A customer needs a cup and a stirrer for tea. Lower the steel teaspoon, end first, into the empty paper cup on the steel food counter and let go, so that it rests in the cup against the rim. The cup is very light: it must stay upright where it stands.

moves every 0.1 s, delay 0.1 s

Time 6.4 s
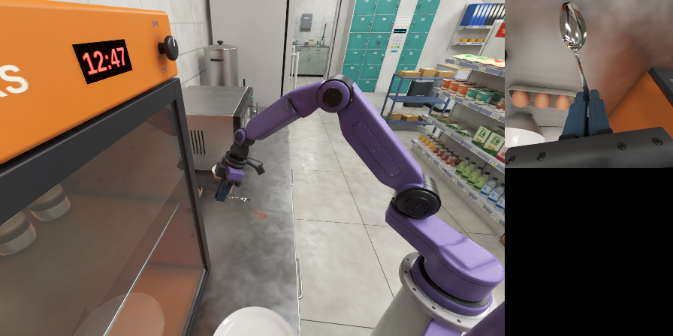C533 R471616394454588485531500405008e548531375

R491460540493500522500
R490465544493500522500
R489470547493500522500
R488477550493500521500
R488483551493501520500
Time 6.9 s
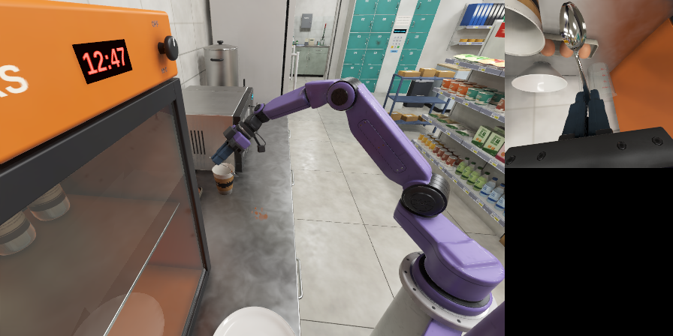C533 R465596418424559474532500405008e554541392

R490490543494501517500
R493496532496500513500
R495499516498500507500
R498500505
hold
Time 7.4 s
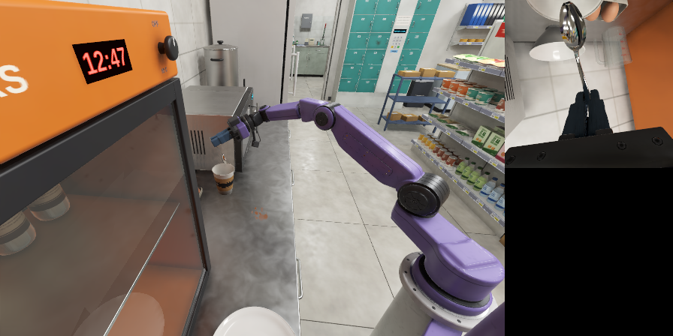C533 R462593436412537470532500405008e553556401

hold
R502516500
R503533501
R503544501
R503548501
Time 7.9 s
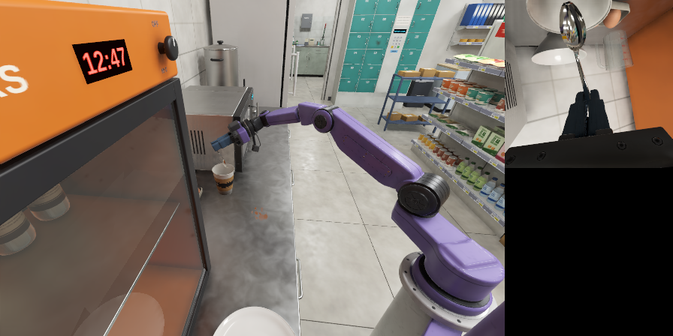C533 R462600436412537470532500405008e552559402

R503544502
R502535502
R500526500
R500518500
R500511500
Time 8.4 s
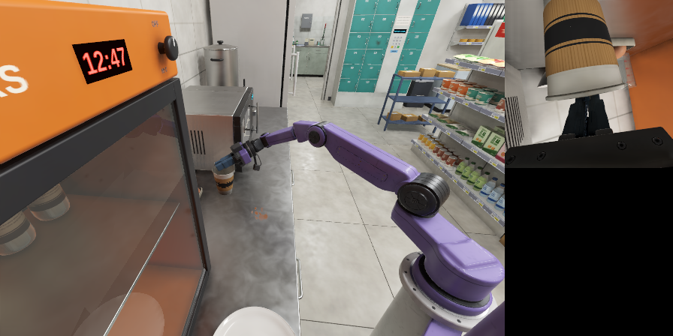C533 R463622436412537470532500405008e551573405

R500506500500500500510
R500502500500500500507
hold
hold
hold
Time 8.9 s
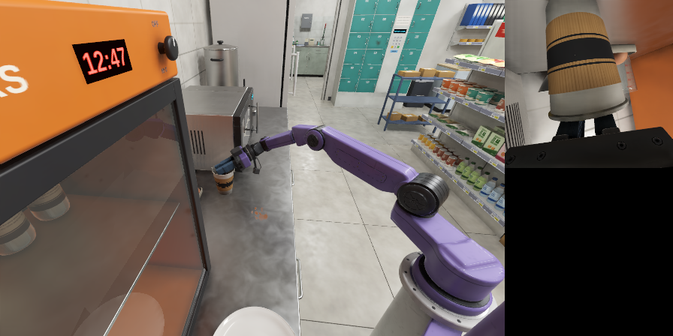C533 R463624437412537470532500405015e550574405

hold
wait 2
R508487503502500494500
R516473505504500488500
R517462506505500485500
R513456504505500483540
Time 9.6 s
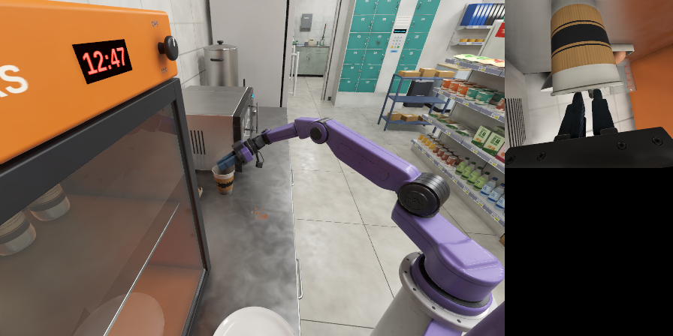C533 R468616438417549472532500405015e553560404

R508455502506500482540
R503460500506500483540
R500476500504500489540
R500493501501500496515
hold
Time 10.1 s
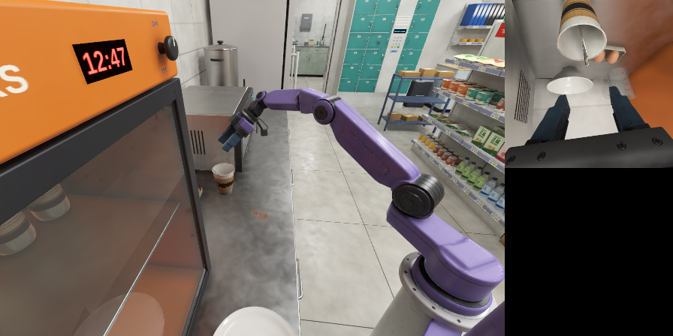C533 R471597439433571478532500405066e550550399

hold
R499500499
hold
hold
hold
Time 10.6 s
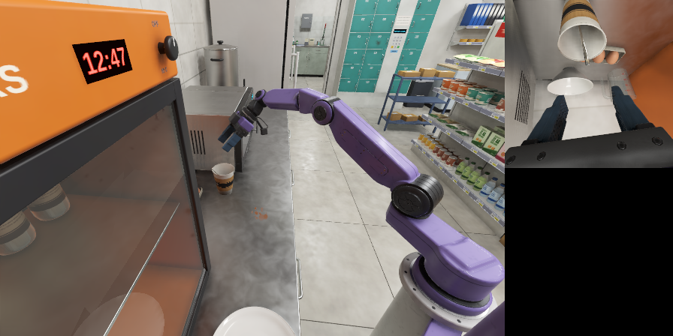C533 R471598439433571478532500405066e550550399

hold
hold
hold
hold
hold
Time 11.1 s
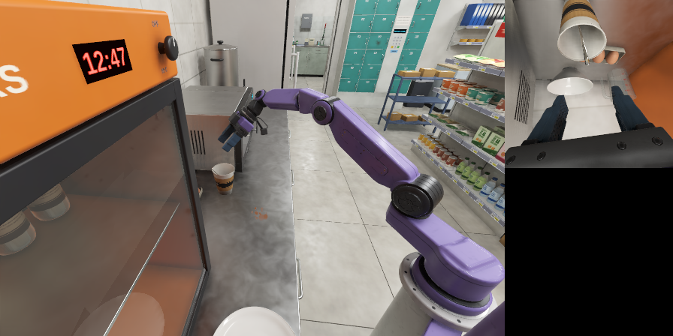C533 R471598439433571478532500405066e550550399

done
